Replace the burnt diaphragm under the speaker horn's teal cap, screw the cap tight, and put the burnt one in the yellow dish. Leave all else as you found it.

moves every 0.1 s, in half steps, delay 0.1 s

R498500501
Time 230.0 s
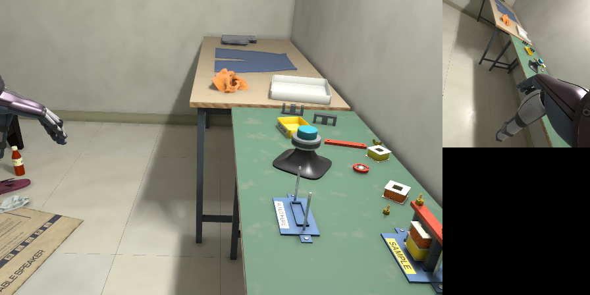C526 R418579397500600500569500572081t513490603i518589604m503590605r489590602l476588586e406556316

hold
Ri501500500r500491501l500498501
Rm501500500r500464495l502480506
Ri502500500m502500500r502446473l505455497
Rr502456456l506448473
Rl504467460
hold
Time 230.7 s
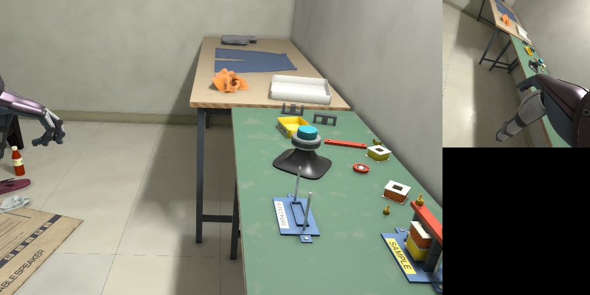C526 R418579397500600500569500572081t513490603i520589604m505590605r491536578l481543583e406556316

Rl500500488
Rr500500498l500500496
Rr500500498 B502500499
B506501498
Rr500500498 B511502496
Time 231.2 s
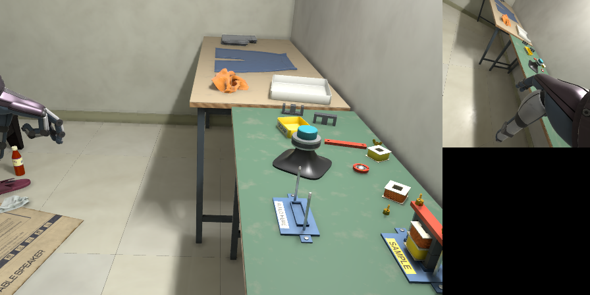C526 R418579397500600500569500572081t513489603i520589604m505590605r491533558l482532551e406556316

Rl500501499 B517502494
B524502491
Rr500501499 B529503489
B534504487
B539505485
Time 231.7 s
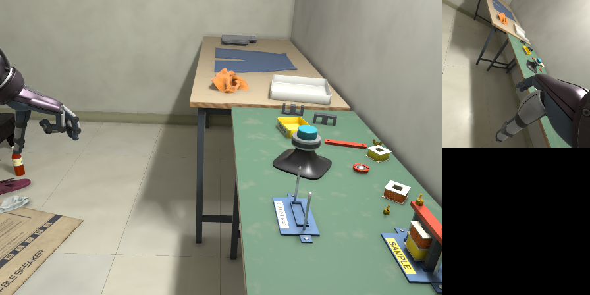C526 R425579402500600500571500570081t513489603i520589604m505590605r491533556l482533550e411556321

B544505484
B549505482
B553506480
B557506479
B560506478
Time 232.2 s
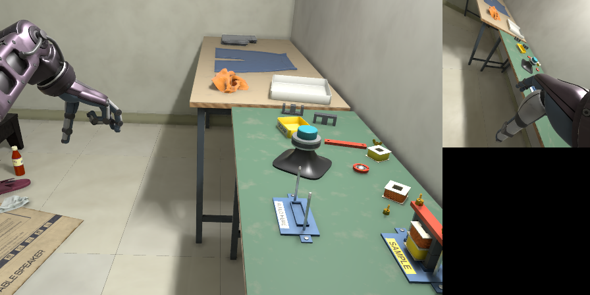C526 R443579414500600500575500566081t513489603i520589604m505590605r491534556l482533550e424556334

B563506476
B566507475
B569507475
B571508474
B572508473
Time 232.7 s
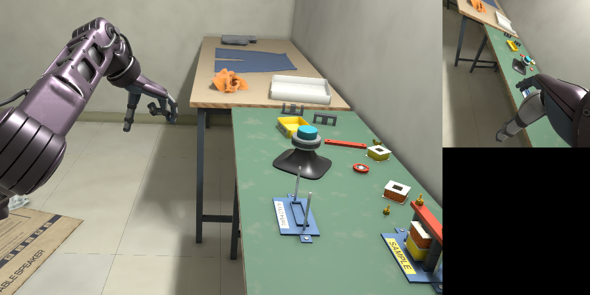C526 R469579429500600500581500559081t513489603i520589604m505590605r491534556l482533550e443557351

B573507472
B574507472
B574507472
B572507473
B572507473
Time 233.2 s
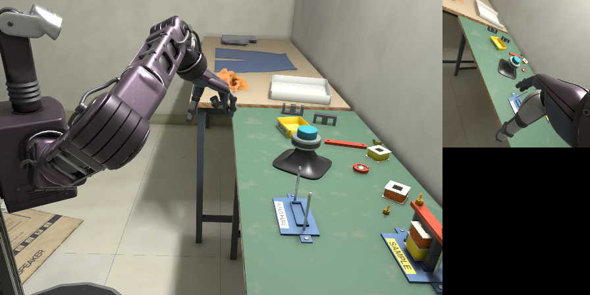C526 R501579443500600500587500550081t513489603i520589604m505590605r491534556l482533550e466557368

B571508474
B570508474
B566507475
B563506476
B561506477
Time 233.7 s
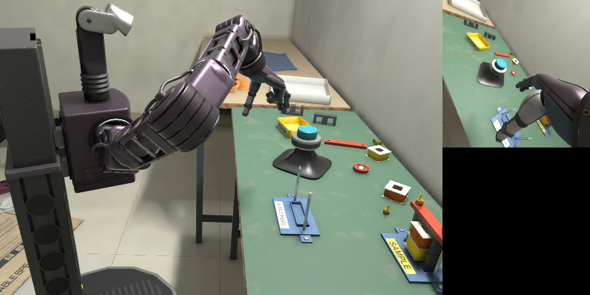C526 R532579454500600500591500541081t513489603i520589604m505590605r491534556l482533550e490556383

B557506479
B554506480
B549505482
B544505484
B540505485
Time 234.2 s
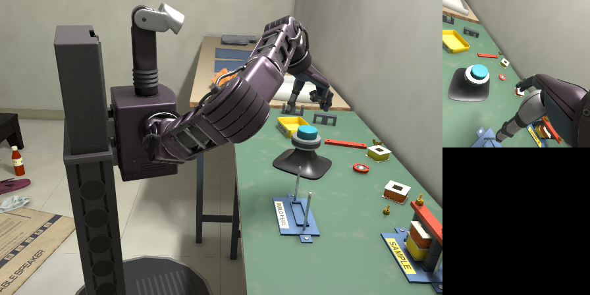C526 R558579459500600500594500534081t513489603i520589604m505590605r491534556l482533550e510556392

B535504487
B529503489
B524503491
B518502493
B512502495
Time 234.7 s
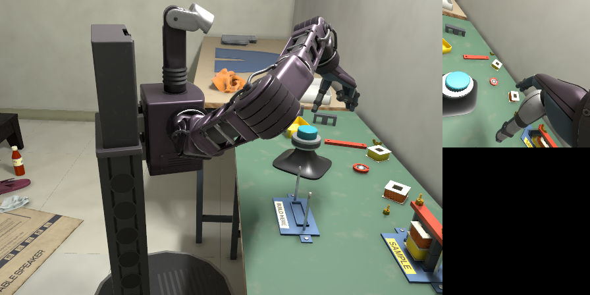C526 R573579462500600500596500529081t513489603i520589604m505590605r491534556l482533550e522556397

B506501498
hold
hold
hold
hold
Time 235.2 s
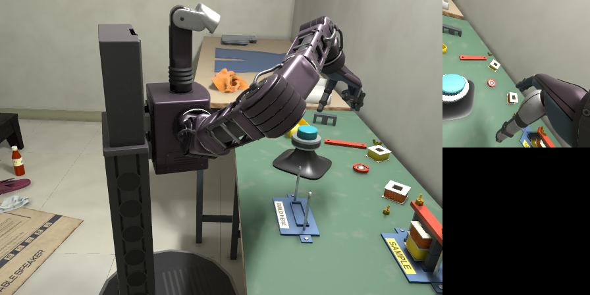C526 R576579462500600500596500528081t513489603i520589604m505590605r491534556l482533550e525556398

hold
hold
R505500504501502497500
R511498507502506492500
R521498513505512485500
R530496517508514477500
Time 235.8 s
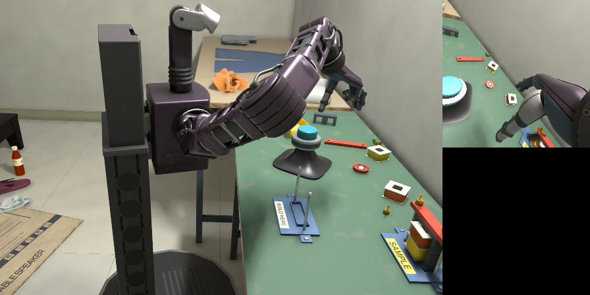C526 R577579463503600501597496526081t513489603i520589604m505590605r491534556l482533550e525556398

R538492522511516471500
R541486532515516466500e503490510
R543480542519512461500e502486512
R540474553524504457500e503486514
R534470568529494454500e507490512
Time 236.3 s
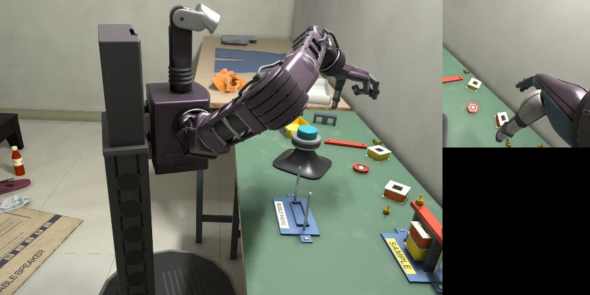C526 R588575470531595511594468512081t513489603i520589604m505590605r491534556l482533550e526554400

R523462586535482452500e511490515
R507456604537464456500e514492517
R485450624536444459500e519496517
R464450631529428463500e524500518
R443458627520418466500e529506518
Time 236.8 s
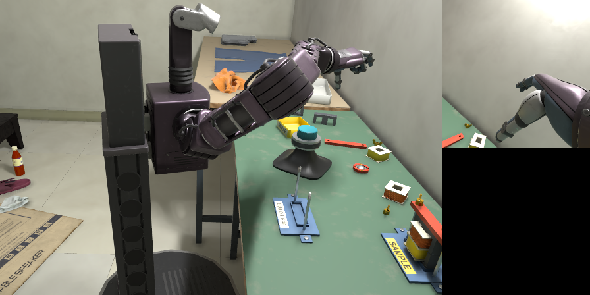C526 R591564496552570548571433520081t513489603i520589604m505590605r491534556l482533550e529551405

R430470611506412471500e532510516
R424486589495412475500e534516515
R425504566484416477500e536520514
R430526542476422479500e536522514
R437544520468428479500e535522512
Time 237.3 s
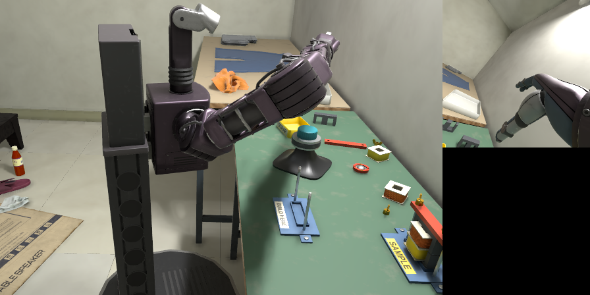C526 R573561519520563575527423558081t513489603i520589604m505590605r491534556l482533550e536552410

R450562501460436482500e533522513
R465572483453444483500e530520513
R478576469451452487500e529520514
R491578457447460489500e528520512
R501576449446468490500e523518512
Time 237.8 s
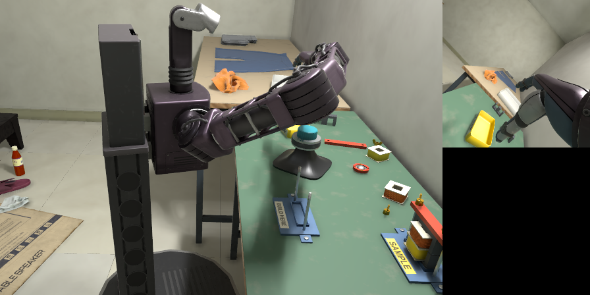C526 R563578515498586551482449584081t513489603i520589604m505590605r491534556l482533550e543557413

R510568446448476490500e520516511
R515560445452482493500e518514511
R517548449458488494500e516514507
R516538456465490495500e511510507
R513528463470494496500e508506507
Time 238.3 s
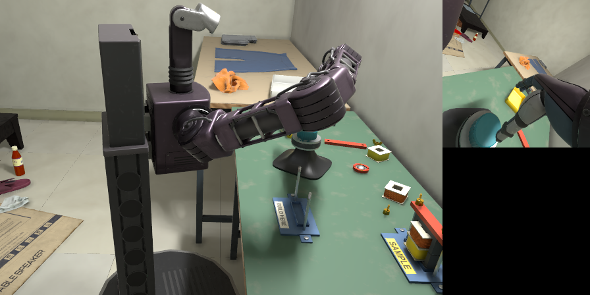C526 R566593501498599514464487593081t513489603i520589604m505590605r491534556l482533550e548561416

R510520473477496497500e507506505
R506512483486498499500
hold
hold
hold
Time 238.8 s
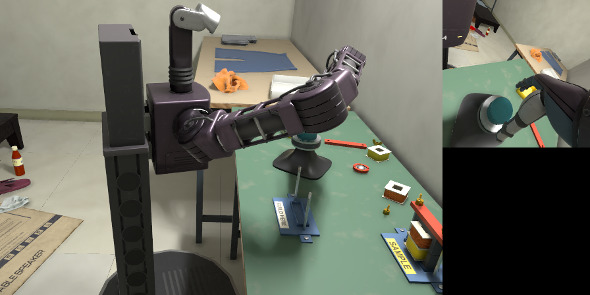C526 R568597495499600500462500592081t513489603i520589604m505590605r491534556l482533550e550562417

hold
hold
R498498504
hold
hold
R497500502
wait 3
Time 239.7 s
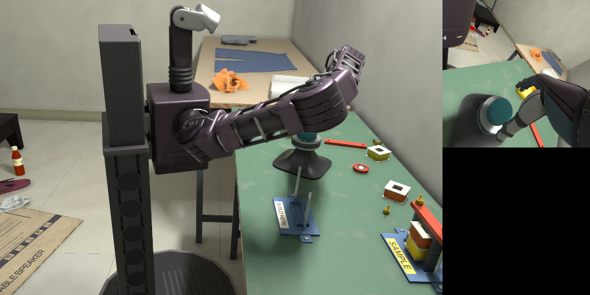C526 R568597495499600500462500592081t513489603i520589604m505590605r491534556l482533550e550562417

hold
Re501496497
hold
Re502490496
R498502501e502488496
Re504484495
Re504484495
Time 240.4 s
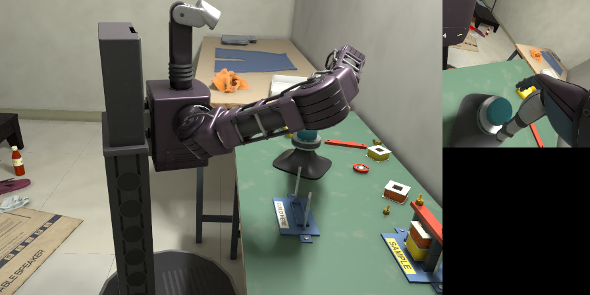C526 R568597495500600500462500592081t513489603i520589604m505590605r491534556l482533550e550560417

Re504482495
R498500501499500498500e504480495
Re504478495
Re506476494
Re507474496
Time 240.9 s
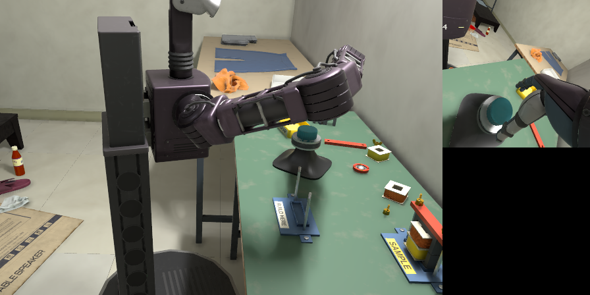C526 R568597495500600500462500592081t513489603i520589604m505590605r491534556l482533550e551556416

Re507472496
Re507472496
Re508472498
Re508470498
Re506470499
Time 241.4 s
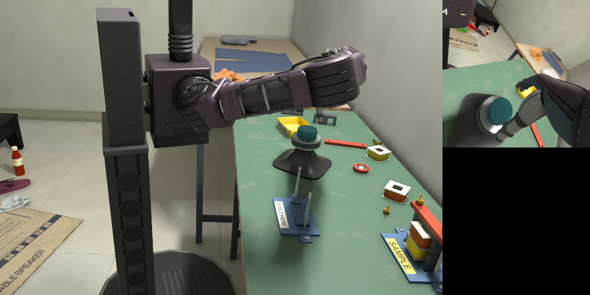C526 R568597495500600500462500592081t513489603i520589604m505590605r491534556l482533550e553549415

Re506472499
Re507474501
Re507474501
Re507474501
Re507476501
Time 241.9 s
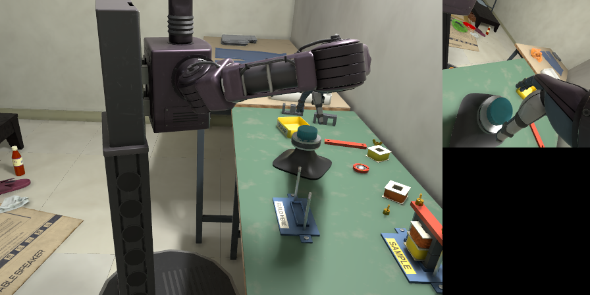C526 R568597495500600500462500592081t513489603i520589604m505590605r491534556l482533550e555542415

Re508476502
Re508474502
Re509472504
Re509472504
Re509472504
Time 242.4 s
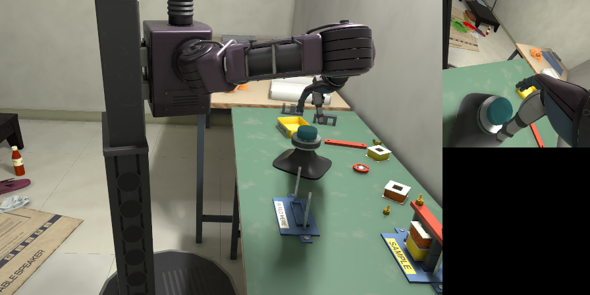C526 R568597495500600500462500592081t513489603i520589604m505590605r491534556l482533550e557535416

Re507476505
Re506480503
Re504484502
Re504486502
Re504488502
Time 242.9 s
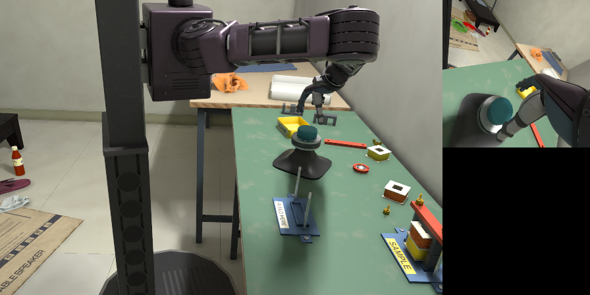C526 R568597495500600500462500592081t513489603i520589604m505590605r491534556l482533550e559529417

R498496501
Re502494499
hold
hold
hold
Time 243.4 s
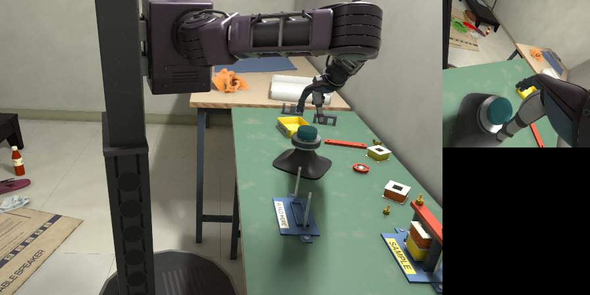C526 R568597495500600500462500592081t513489603i520589604m505590605r491534556l482533550e560527418

hold
R498502504500496500500t500505501i500494501m500495500
R499510503500492500500
R499520503500492500500m500495500
R499526503500492500500t500506501i500498500m500498500
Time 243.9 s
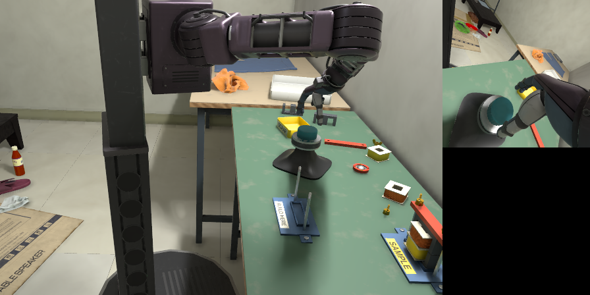C526 R568599496500600500459500591078t513494604i520583605m505585605r491534556l482533550e560528418

R498532501500490500500t500516502i500493501m500494500r500500498l501500499
R498534501500490500500t500501500i501500500m500499500r500501500l501500500
R498534501500492500500i500502500
R498532501500492500500r500500501
R498524501500490500500
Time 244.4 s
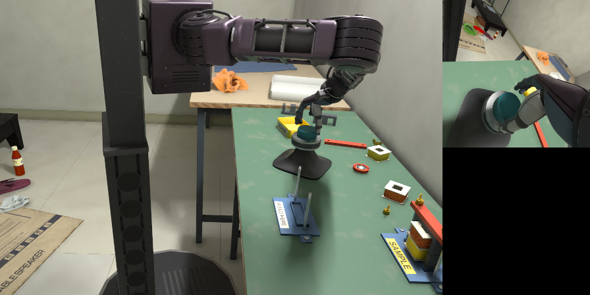C526 R569607496500600500452500588072t513498605i520582606m505583605r491534556l482533550e562534420

R498516501499490498500
hold
hold
R497500502
hold
hold
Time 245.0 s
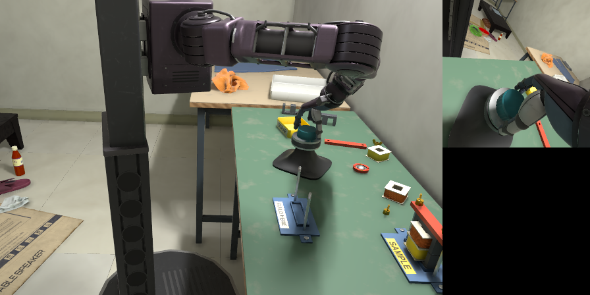C526 R569610496500600500448500585074t513496604i520583606m505583605r492534556l482533550e563536422

Rt500505500i500496500m500495500
hold
Rt500505500i500496500m500495500
Rt500505500i500496500m500495500
Rt500505500i500496500m500495500
Rt500505500i500496500m500495500
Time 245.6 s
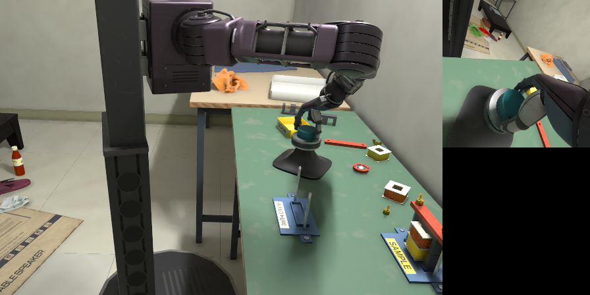C526 R568610496500600500448500585063t513502605i520578606m505577605r492534556l482533550e563536422

Rt500504500i500496500m500495500
Rt500499500i500496500m500495500
Rt500499500i500496500m500495500
Ri500496500m500501500
Ri500496500m500501500
